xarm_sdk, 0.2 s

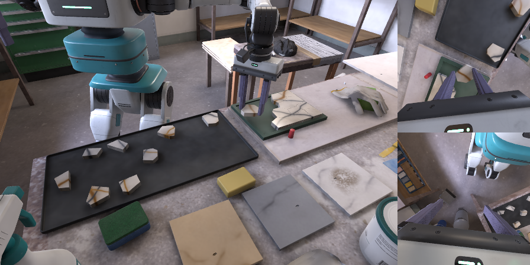R 321 -188 291, 0 0 -100, 0 100 0, 128. L 215 563 78, 1 0 -100, -37 -93 0, 52. Camera 870 540 508, -75 -17 -64, -21 98 -2
right.set_servo_cartesian([321.4, -188.5, 290.9, -180.0, -0.1, -180.0])
right.set_gripper_position(850)
left.set_servo_cartesian([214.6, 562.9, 78.4, 180.0, -0.4, -21.5])
left.set_gripper_position(346)

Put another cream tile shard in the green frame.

right.set_servo_cartesian([321.2, -188.8, 291.4, -180.0, 0.0, -180.0])
left.set_servo_cartesian([165.7, 596.3, 74.6, 180.2, 0.0, -42.7])
left.set_gripper_position(316)
